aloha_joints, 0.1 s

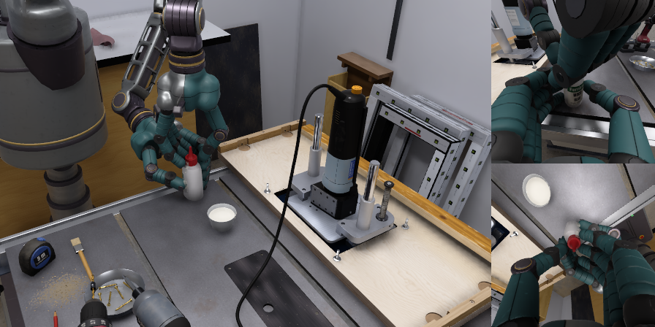R joints -2 40 -68 138 80 25 89, 267 -532 132, 0 0 -100, -79 61 0, 25, tips 0 -29 232, 37 25 234, 0 24 235, -37 25 234. L joints -21 104 18 110 -38 -66 44, 253 -534 56, 13 -97 -22, -99 -13 0, 42, tips 0 36 231, 37 -31 234, 0 -34 235, -37 -33 235. Torso joints 281. Camera -160 -1502 809, 43 71 -56, 86 -51 1
[-0.360, 1.823, 0.319, 1.917, -0.671, -1.150, 0.760, 0.21, 0.000, 0.036, 0.231, 0.037, -0.031, 0.234, 0.000, -0.034, 0.235, -0.037, -0.033, 0.235, -0.033, 0.690, -1.178, 2.413, 1.391, 0.431, 1.553, 0.12, 0.000, -0.029, 0.232, 0.037, 0.025, 0.234, 0.000, 0.024, 0.235, -0.037, 0.025, 0.234, 0.281]

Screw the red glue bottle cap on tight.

[-0.360, 1.823, 0.320, 1.918, -0.672, -1.150, 0.760, 0.13, 0.000, 0.016, 0.225, 0.037, -0.022, 0.232, 0.000, -0.023, 0.232, -0.037, -0.021, 0.231, -0.031, 0.690, -1.179, 2.412, 1.390, 0.435, 1.560, 0.09, 0.000, -0.025, 0.232, 0.037, 0.021, 0.234, 0.000, 0.019, 0.235, -0.037, 0.021, 0.234, 0.281]
